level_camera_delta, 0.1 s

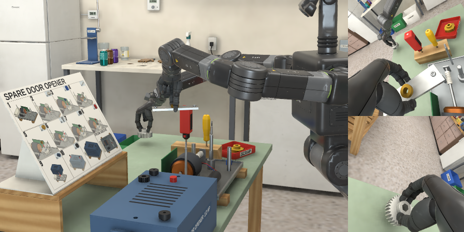R -133 559 2217, -1 100 0, -82 -1 58, 22, tips 15 27 124, 24 63 126, 6 65 126, -10 41 58, -21 41 53. L 3 352 1710, 0 100 0, 8 0 -100, 34, tips 15 -22 124, 23 -71 125, 6 -71 125, -10 -43 56, -22 -42 51. Base. Camera 630, 0 22 98, 100 0 0

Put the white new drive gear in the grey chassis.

R519460460500497500485t501520494i498492497m500489496r500501498l500501499 L501499500500500500485t504465487i498519495m499518493r500501500l501501501 B500500500
